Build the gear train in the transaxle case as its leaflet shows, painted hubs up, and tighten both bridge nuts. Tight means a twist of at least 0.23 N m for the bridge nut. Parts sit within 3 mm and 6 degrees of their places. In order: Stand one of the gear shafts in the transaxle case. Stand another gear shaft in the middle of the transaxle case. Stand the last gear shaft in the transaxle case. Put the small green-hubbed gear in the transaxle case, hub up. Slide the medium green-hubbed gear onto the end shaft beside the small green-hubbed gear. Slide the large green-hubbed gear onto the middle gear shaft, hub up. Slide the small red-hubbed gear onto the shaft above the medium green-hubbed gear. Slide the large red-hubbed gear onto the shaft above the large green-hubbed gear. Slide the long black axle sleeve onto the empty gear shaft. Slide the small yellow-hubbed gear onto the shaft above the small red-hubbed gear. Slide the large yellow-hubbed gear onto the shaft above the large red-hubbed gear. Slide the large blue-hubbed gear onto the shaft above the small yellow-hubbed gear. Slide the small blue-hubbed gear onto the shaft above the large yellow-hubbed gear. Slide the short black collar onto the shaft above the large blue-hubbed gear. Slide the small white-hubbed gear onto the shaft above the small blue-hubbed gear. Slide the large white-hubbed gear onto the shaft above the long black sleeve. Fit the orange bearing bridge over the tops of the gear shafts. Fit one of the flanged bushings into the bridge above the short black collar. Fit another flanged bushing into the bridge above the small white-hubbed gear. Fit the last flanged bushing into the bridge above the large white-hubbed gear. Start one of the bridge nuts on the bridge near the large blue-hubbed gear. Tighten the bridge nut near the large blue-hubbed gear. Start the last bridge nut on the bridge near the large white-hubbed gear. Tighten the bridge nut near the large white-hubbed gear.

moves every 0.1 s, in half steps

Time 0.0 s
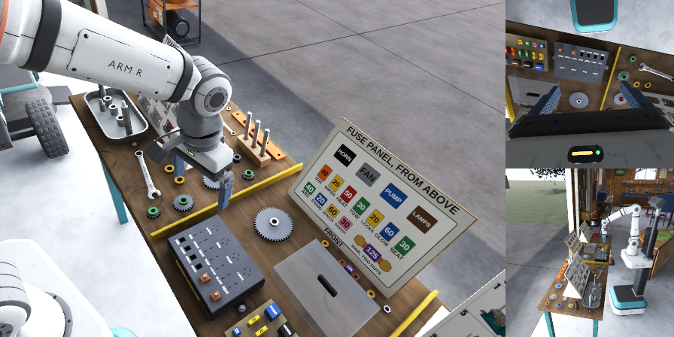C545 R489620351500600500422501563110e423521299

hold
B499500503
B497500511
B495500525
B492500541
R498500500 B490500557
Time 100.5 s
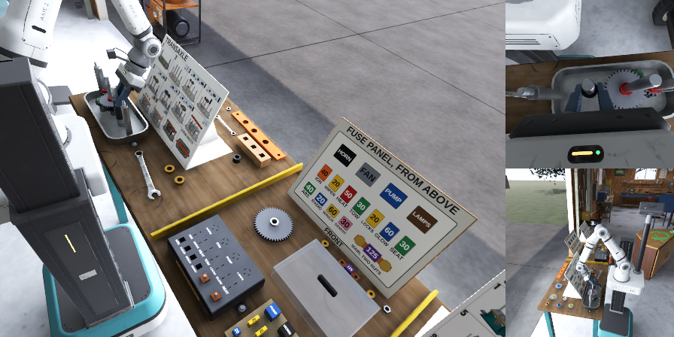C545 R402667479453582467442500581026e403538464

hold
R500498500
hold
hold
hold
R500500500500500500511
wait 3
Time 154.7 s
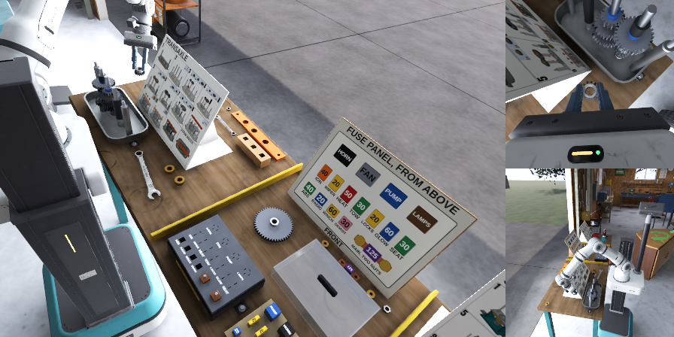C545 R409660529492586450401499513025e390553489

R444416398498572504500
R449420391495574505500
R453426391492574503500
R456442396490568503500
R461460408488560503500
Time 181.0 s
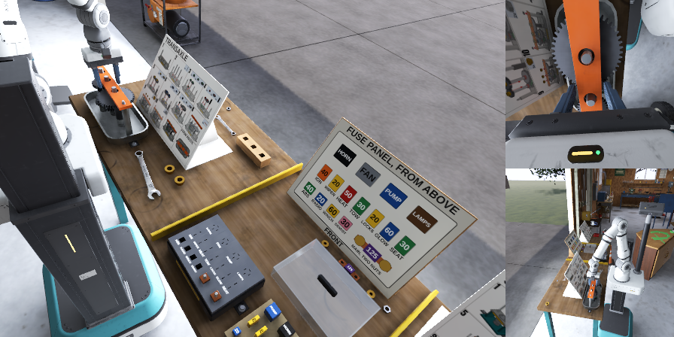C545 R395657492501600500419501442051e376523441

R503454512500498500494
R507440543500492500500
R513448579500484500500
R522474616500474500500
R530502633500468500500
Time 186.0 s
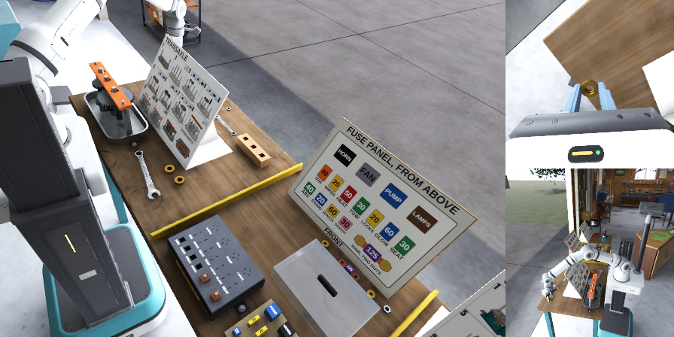C545 R437673574500600501514501401031e405574500

R402446417498482500500
R403446413498478500500
R407446410498478500500
R411448406498476502500
R414448403498476502500
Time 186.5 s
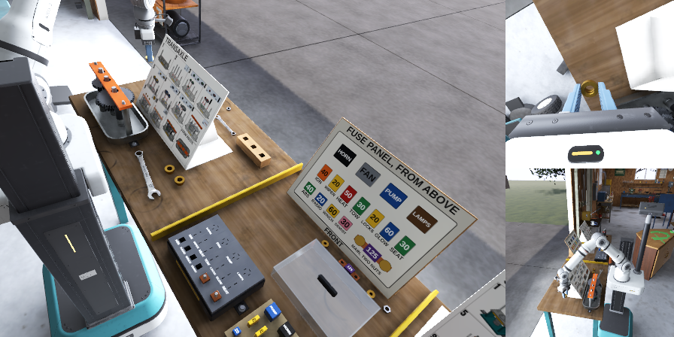C545 R414660551500600501533500406031e391547483

R416448401498476500500
R420446399500476500500
R423446396498476500500
R427446394498478502500
R431448393498482502500
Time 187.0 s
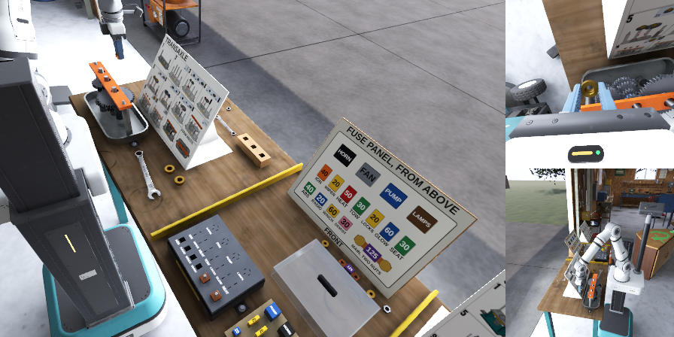C545 R394647525500600501551500414031e378530459

R438456397498484502500
R449470405498486500500
R466498433
R481520462498496500500
R492522485
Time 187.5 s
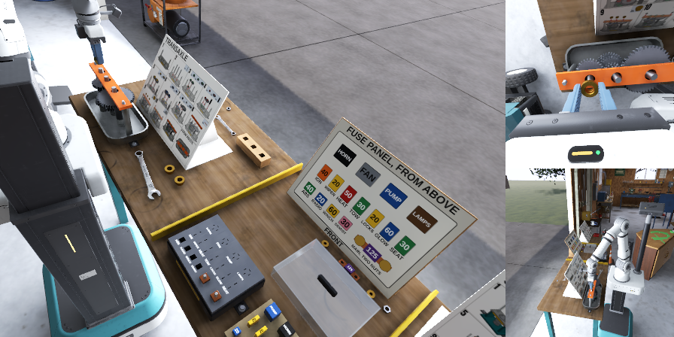C545 R384645508500600500558500418031e372523441

hold
hold
hold
hold
hold
hold
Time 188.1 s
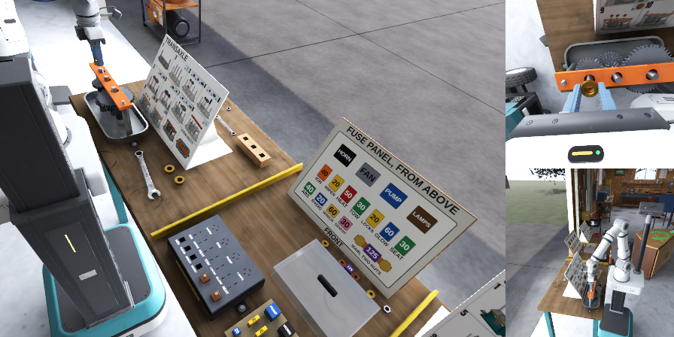C545 R384645508500600500558500418031e372523441

R500504500
R500508500
R500512500
R500512502
R500512502
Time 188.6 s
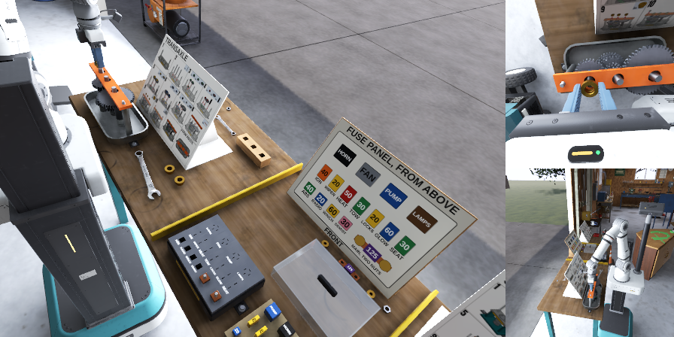C545 R384648508500600500558500418031e372524443

R500512500
R502512500
R502512500
R500510500
R500512500
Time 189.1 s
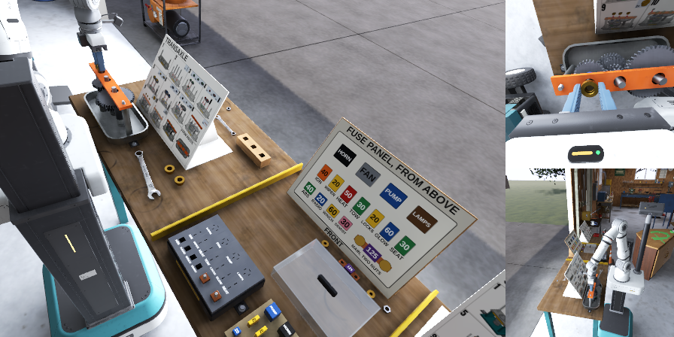C545 R384651508500600500558500418031e373524446

R500512500
R500512500
R500510500
R500510500
R500510500
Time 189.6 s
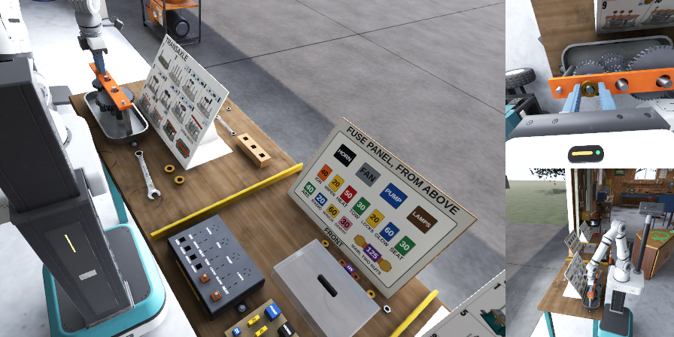C545 R384654508500600500558500418031e373525448

hold
hold
hold
R502500500502500500510
hold
R500500500500500500500
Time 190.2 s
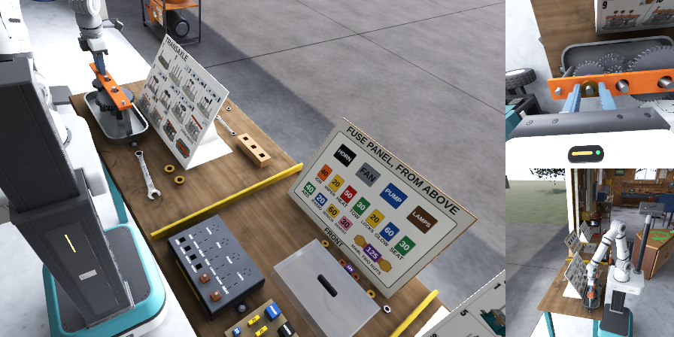C545 R384655508500600501558500418035e373525448

hold
hold
hold
hold
hold
R504478502
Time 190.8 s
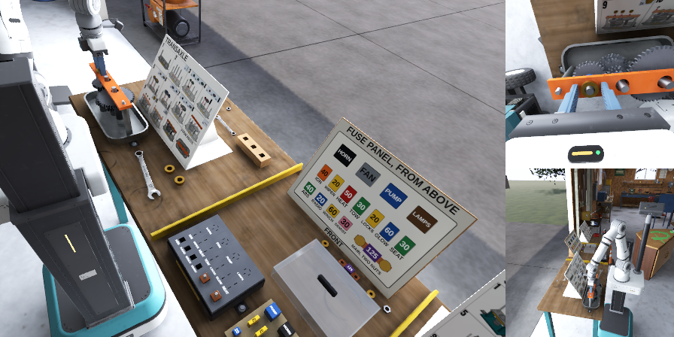C545 R384655508500600500558500419041e373525449

R514458500500504500500
R546452501500512500500
R579464503500522500500
R607492506500532500500
R613518505500536500500
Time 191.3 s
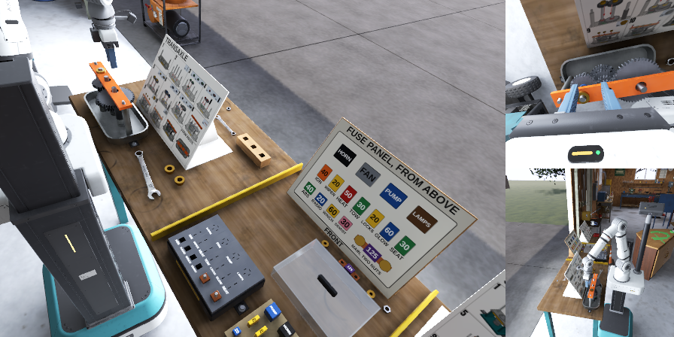C545 R398646508500600500546500411041e377524444

R595530503500528500500
R567524502500518498500
R534512500
hold
R502500500
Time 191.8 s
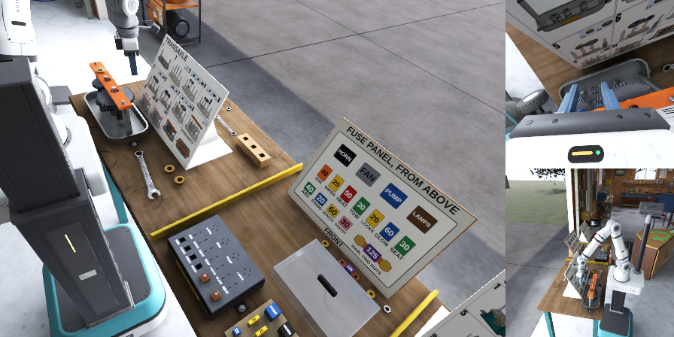C545 R413651508500600500533500406041e383527450

hold
hold
B499500500
B496500499
R500500500 B491500498
B486500496
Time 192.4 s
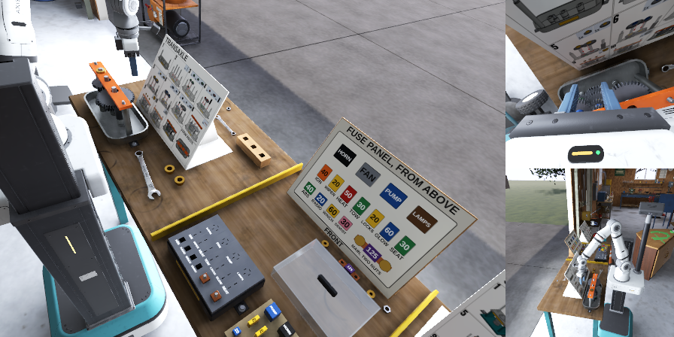C545 R414651507500600500533500406041e384527448

B482500494
B477500492
B472500489
B468501487
B464501485
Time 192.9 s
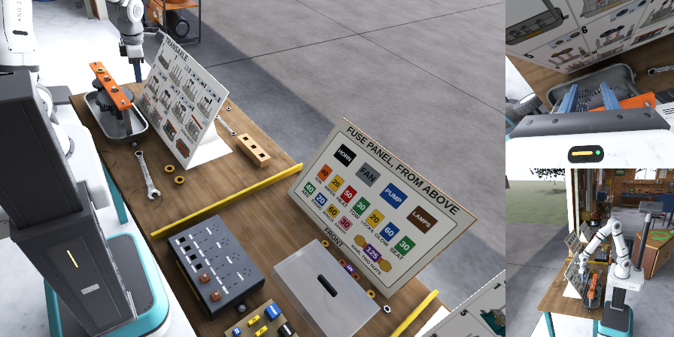C545 R421651496500600500532500405041e391527438

B459501484
B455501483
B452501482
B450501481
B447501480
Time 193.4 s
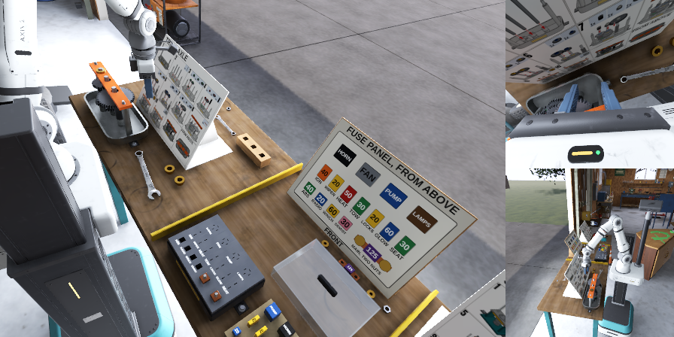C545 R435651474500600500529500404041e403527417

B444502479
B441502479
B440502479
B439502479
B438502479
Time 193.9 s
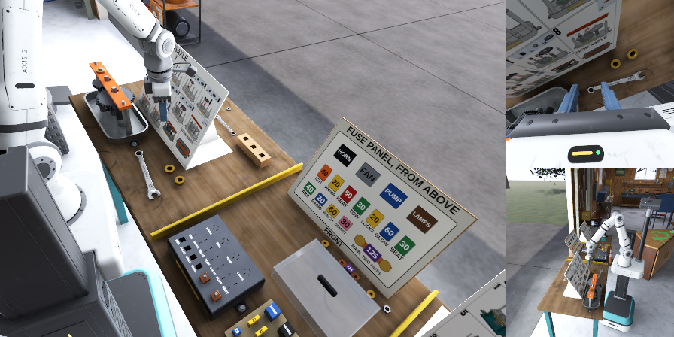C545 R452651445500600500524500403041e417527390

B437502479
B437502480
B437502480
B437503481
B438503482
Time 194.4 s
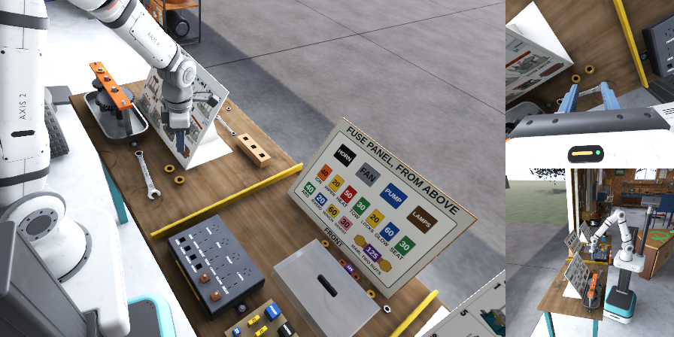C545 R470651413500600500518500402041e432527360

B440503483
B442503485
B444503487
B447502489
B450502490
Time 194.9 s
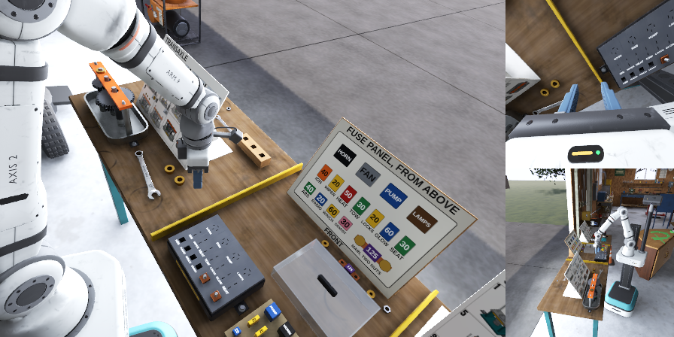C545 R485651382500600500513500401041e444527331

B452502492
B456502494
B460502495
B464502496
B468502498
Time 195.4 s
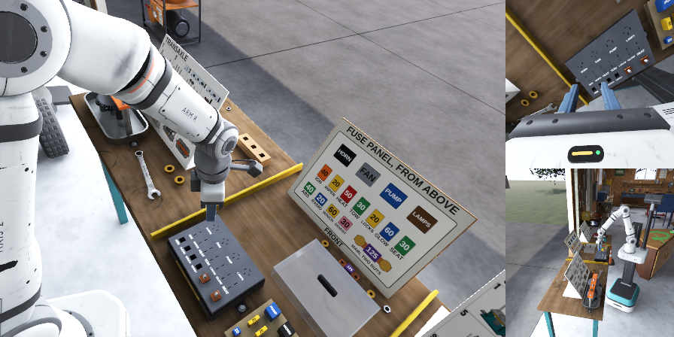C545 R495651360500600500509500400041e452527310

B472502499
B477502500
B481502500
B486502500
B491502500
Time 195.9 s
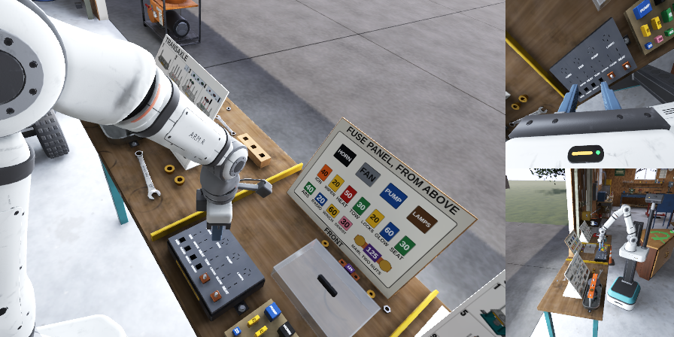C545 R499651348500600500508500400041e455527299

hold
B503502505
B511502515
B521502526
B530502536
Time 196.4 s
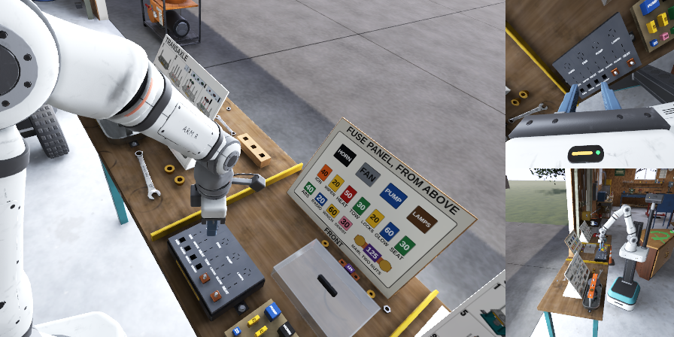C545 R494651353500600500512500401041e452527303

R498500502 B538502547
B544502556
R498500502 B549502565
B552503574
B553503581
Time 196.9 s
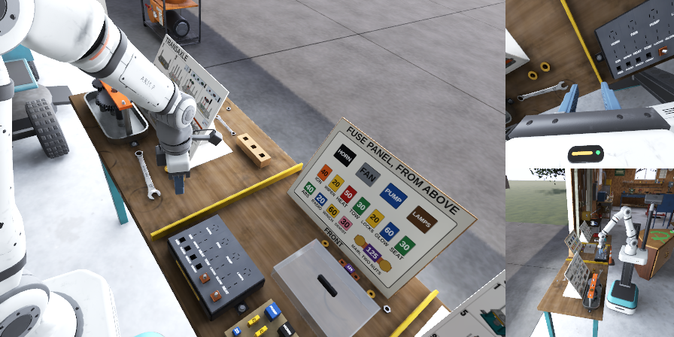C545 R469651383500600500527500404041e437527326

R498500500 B552504585
B551506582
B547507576
B542507564
R506500497 B535508550
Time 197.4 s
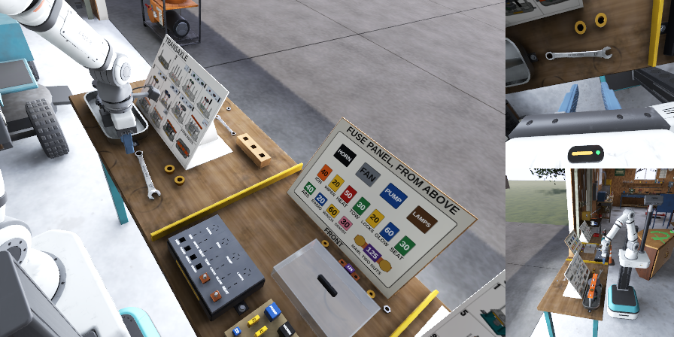C545 R430651412501600500550500414041e413527349

B528510533
B518510521
B509511506
R506498497
R504498498
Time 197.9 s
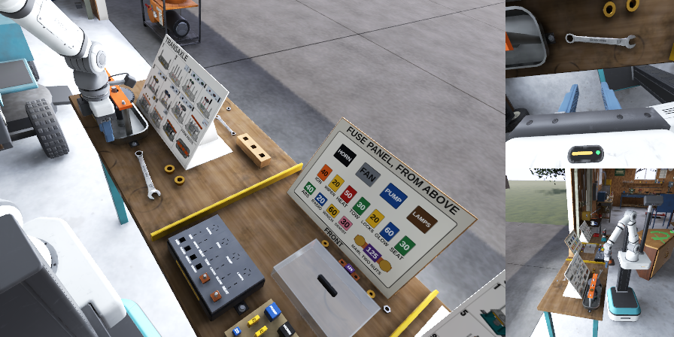C545 R417651420500600500557500418041e405527356

hold
hold
hold
R518508498500504500504 B500500500
R538518498500512500500
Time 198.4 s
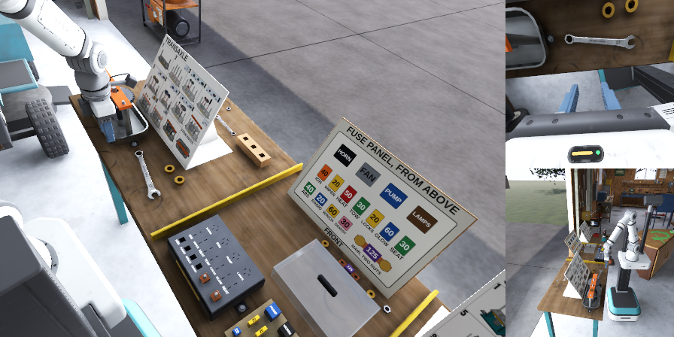C545 R418651420500600500556500417041e405527356

R570532496500526500500
R592544497500540500500
R606554496500552500500
R614556495500560500500
R616556495500562498500
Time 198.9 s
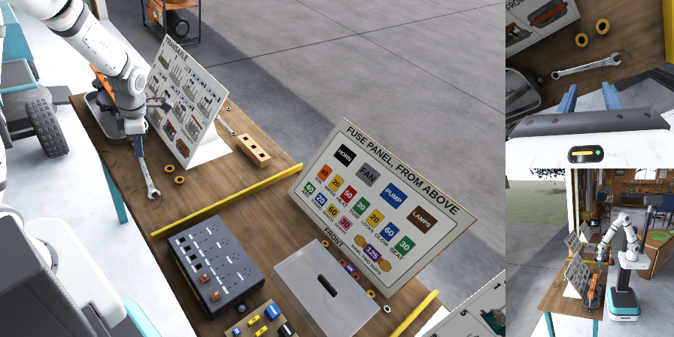C545 R441663418499600500523500403045e417532365

R614558495500560498500
R606564496500550498500
R592566495500540500500
R560562497500524498500
R530550499500510498500
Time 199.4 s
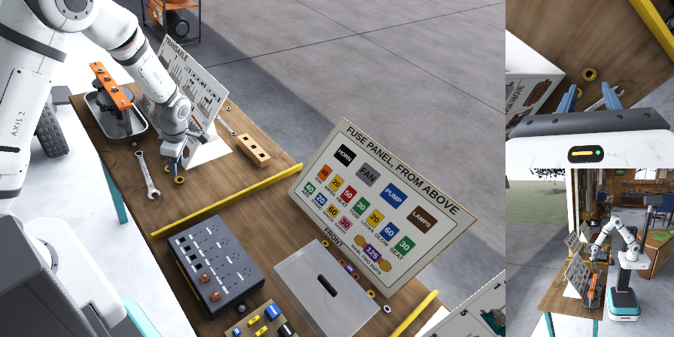C545 R465678417499600500484500401045e435543374

R508528499
R502510500
hold
hold
R500516498
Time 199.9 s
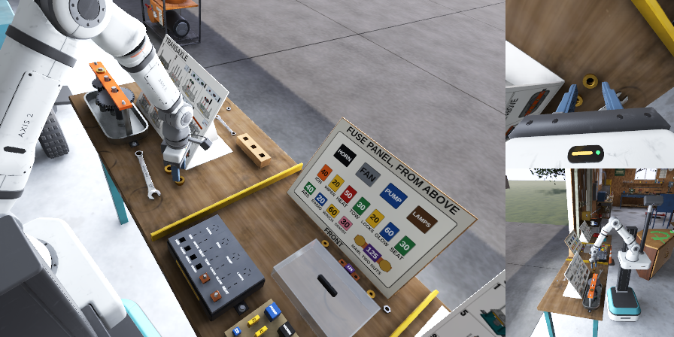C545 R466682417500600500483500401045e436546376

R502532496
R502540496
R500534500
R500520500
R500508500
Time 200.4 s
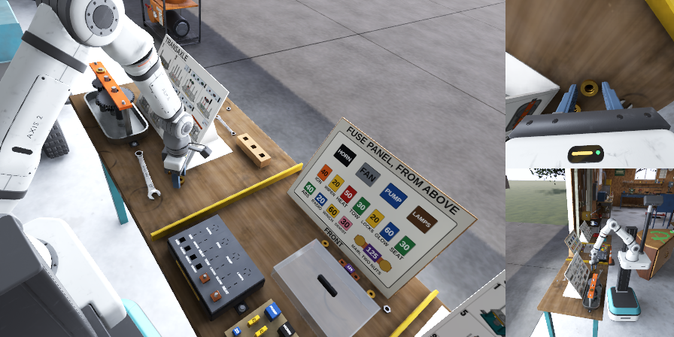C545 R466690416500600500483500401045e439550380

hold
R500500500500500500460
R500500500500500500460
R500500500500500500460
R500500500500500500460
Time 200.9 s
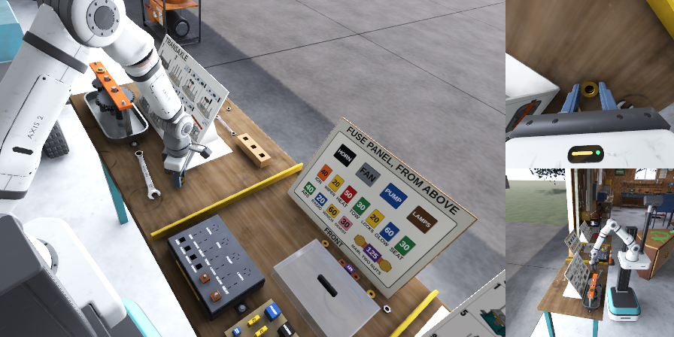C545 R466690416500600500483500401030e440550380

R500498500500500500467
hold
hold
hold
R498476500
R495448505
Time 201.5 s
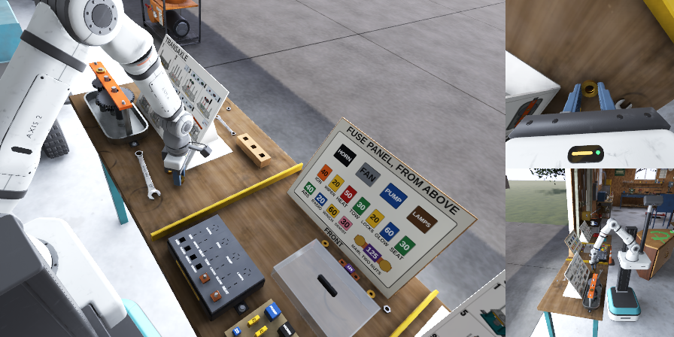C545 R466687417500600500483500401029e439549379

R475420527500496500500
R451410550500490500500
R430412575500484500500
R418420588500480500500
R412426595500474502500
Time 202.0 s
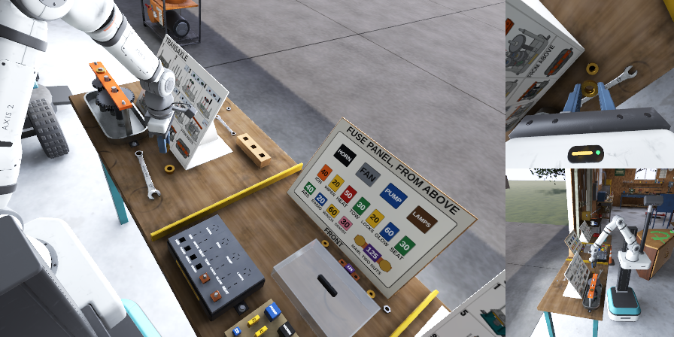C545 R451666432501600500495500400029e425540375

R410428595500472502500
R410428595500470502500
R408428595500468502500
R409430597500466502500
R409436597502466500500
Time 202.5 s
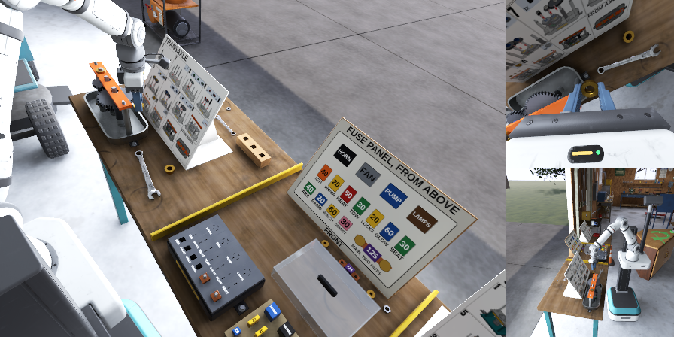C545 R429648457500600500523500403029e412540379

R405452600502464500500
R401468602500464502500
R398480607500466502500
R400486608500468502500
R403492602502472500500
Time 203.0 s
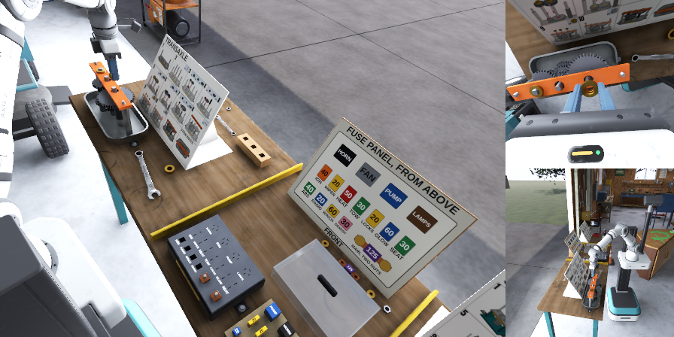C545 R404640483500600499550499414029e402551394

R412500593502478500500
R437518566502486500500
R466534536
R489528513
hold
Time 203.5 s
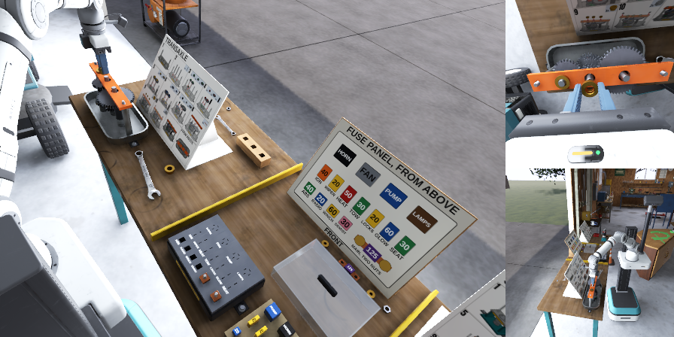C545 R393645496500600500558500418029e395565405

R500500500
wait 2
R502500502
R506502501
R510506503
R511508505
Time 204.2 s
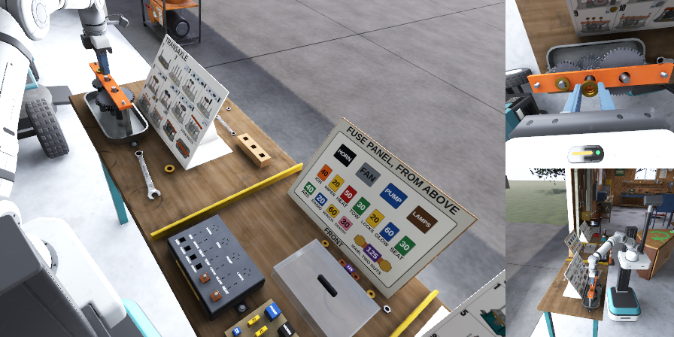C545 R394646496500600500557500418029e396566406

R509506505
R506506503
R502508500
R500510498
R496510496
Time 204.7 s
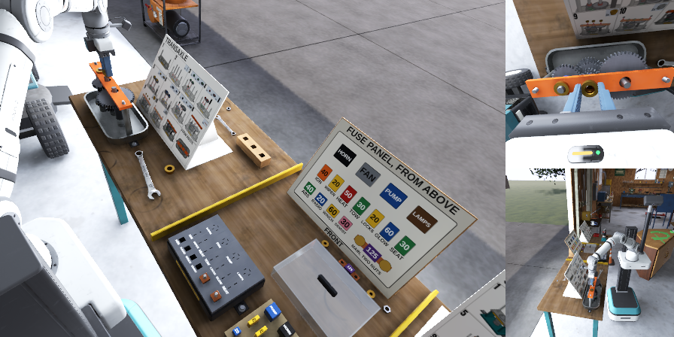C545 R395648497500600500557500418029e396567406

R496510496
R500500500
hold
hold
hold
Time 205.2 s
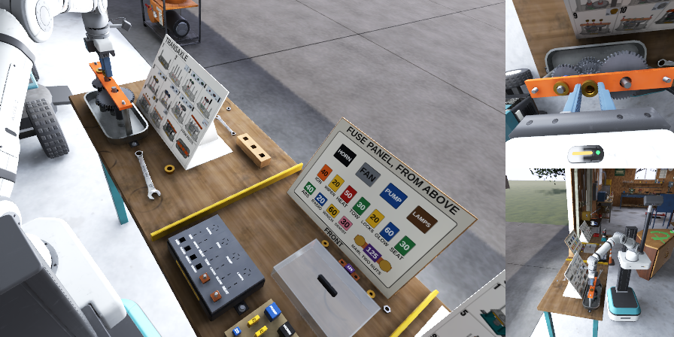C545 R395648496500600500557500418029e396567406

hold
hold
R500486500
R500474500
R500476500
hold
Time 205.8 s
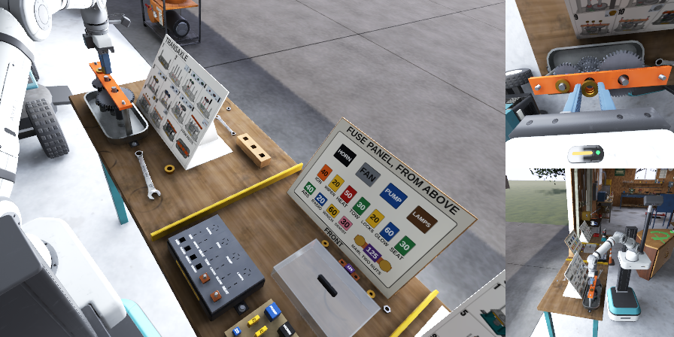C545 R395645496500600500557500418029e396566406

hold
hold
hold
R500500500
R498506498
R496510498
